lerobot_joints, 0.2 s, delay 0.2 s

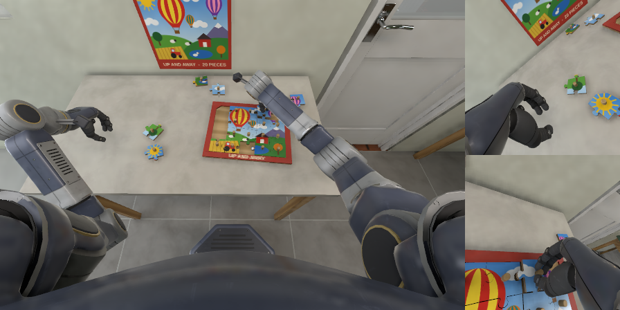R joints 11 52 -59 61 6 -84 76, 633 -135 46, 0 0 -100, 79 -62 0, 5, tips 15 37 124, 23 57 125, 6 57 125, -10 41 61, -22 40 55. L joints 61 29 -23 102 33 -95 -25, 444 426 136, 0 0 -100, -100 0 0, 26, tips 15 -26 124, 24 -68 125, 6 -67 125, -10 -40 66, -21 -40 59. Torso joints 594. Base. Head 0 62. Camera 98 1 636, 47 0 -88, 0 -100 0
{"right_j1.pos": 10.9, "right_j2.pos": 51.9, "right_j3.pos": -58.5, "right_j4.pos": 61.0, "right_j5.pos": 6.4, "right_j6.pos": -83.9, "right_j7.pos": 76.4, "right_grip.pos": 5, "right_thumb_x.pos": 15.1, "right_thumb_y.pos": 36.7, "right_thumb_z.pos": 123.9, "right_index_x.pos": 23.2, "right_index_y.pos": 57.2, "right_index_z.pos": 124.8, "right_middle_x.pos": 6.0, "right_middle_y.pos": 56.6, "right_middle_z.pos": 125.2, "right_ring_x.pos": -9.5, "right_ring_y.pos": 40.9, "right_ring_z.pos": 61.2, "right_little_x.pos": -21.6, "right_little_y.pos": 40.0, "right_little_z.pos": 55.3, "left_j1.pos": 61.0, "left_j2.pos": 29.0, "left_j3.pos": -22.9, "left_j4.pos": 102.0, "left_j5.pos": 32.8, "left_j6.pos": -95.5, "left_j7.pos": -24.8, "left_grip.pos": 27, "left_thumb_x.pos": 14.6, "left_thumb_y.pos": -26.3, "left_thumb_z.pos": 124.0, "left_index_x.pos": 23.8, "left_index_y.pos": -67.8, "left_index_z.pos": 125.5, "left_middle_x.pos": 6.2, "left_middle_y.pos": -67.5, "left_middle_z.pos": 125.1, "left_ring_x.pos": -10.1, "left_ring_y.pos": -39.9, "left_ring_z.pos": 66.1, "left_little_x.pos": -21.1, "left_little_y.pos": -39.6, "left_little_z.pos": 59.5, "t1.pos": 594.2, "forward.pos": 0.0, "left.pos": 0.0, "turn_left.pos": 0.0, "pan.pos": 0.0, "tilt.pos": 62.0}

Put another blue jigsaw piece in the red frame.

{"right_j1.pos": 10.3, "right_j2.pos": 51.1, "right_j3.pos": -59.7, "right_j4.pos": 60.8, "right_j5.pos": 3.9, "right_j6.pos": -83.9, "right_j7.pos": 78.5, "right_grip.pos": 0, "right_thumb_x.pos": 15.3, "right_thumb_y.pos": 39.3, "right_thumb_z.pos": 122.8, "right_index_x.pos": 22.8, "right_index_y.pos": 55.5, "right_index_z.pos": 124.2, "right_middle_x.pos": 6.0, "right_middle_y.pos": 55.6, "right_middle_z.pos": 124.4, "right_ring_x.pos": -9.6, "right_ring_y.pos": 41.0, "right_ring_z.pos": 61.1, "right_little_x.pos": -20.9, "right_little_y.pos": 40.0, "right_little_z.pos": 55.6, "left_j1.pos": 61.0, "left_j2.pos": 29.0, "left_j3.pos": -22.9, "left_j4.pos": 102.0, "left_j5.pos": 32.8, "left_j6.pos": -95.5, "left_j7.pos": -24.8, "left_grip.pos": 28, "left_thumb_x.pos": 14.6, "left_thumb_y.pos": -26.1, "left_thumb_z.pos": 124.1, "left_index_x.pos": 23.8, "left_index_y.pos": -68.1, "left_index_z.pos": 125.5, "left_middle_x.pos": 6.1, "left_middle_y.pos": -67.1, "left_middle_z.pos": 125.1, "left_ring_x.pos": -10.2, "left_ring_y.pos": -39.8, "left_ring_z.pos": 66.0, "left_little_x.pos": -20.8, "left_little_y.pos": -39.6, "left_little_z.pos": 59.6, "t1.pos": 594.2, "forward.pos": 0.0, "left.pos": 0.0, "turn_left.pos": 0.0, "pan.pos": 0.0, "tilt.pos": 61.9}
